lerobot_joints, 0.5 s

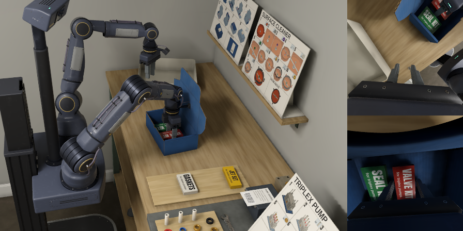R joints -26 52 5 79 -24 62 38, 502 26 880, 0 0 -100, 9 -100 0, 61. L joints -11 16 -13 81 -17 83 -47, 462 291 1062, 0 0 -100, -74 -67 0, 30. Torso joints 460. Base. Camera -1 -1622 2102, 25 80 -54, 96 -27 4
{"right_j1.pos": -26.1, "right_j2.pos": 51.5, "right_j3.pos": 4.9, "right_j4.pos": 78.6, "right_j5.pos": -24.1, "right_j6.pos": 62.3, "right_j7.pos": 38.1, "right_grip.pos": 55, "left_j1.pos": -11.4, "left_j2.pos": 15.7, "left_j3.pos": -12.9, "left_j4.pos": 81.4, "left_j5.pos": -16.5, "left_j6.pos": 82.9, "left_j7.pos": -47.0, "left_grip.pos": 28, "t1.pos": 460.2, "forward.pos": 0.0, "left.pos": 0.0, "turn_left.pos": 0.0}

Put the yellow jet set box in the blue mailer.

{"right_j1.pos": -26.8, "right_j2.pos": 49.4, "right_j3.pos": 5.4, "right_j4.pos": 77.0, "right_j5.pos": -23.4, "right_j6.pos": 66.0, "right_j7.pos": 37.5, "right_grip.pos": 57, "left_j1.pos": -11.4, "left_j2.pos": 15.7, "left_j3.pos": -12.9, "left_j4.pos": 81.5, "left_j5.pos": -16.5, "left_j6.pos": 82.9, "left_j7.pos": -47.0, "left_grip.pos": 28, "t1.pos": 460.2, "forward.pos": -0.1, "left.pos": -0.2, "turn_left.pos": 0.0}
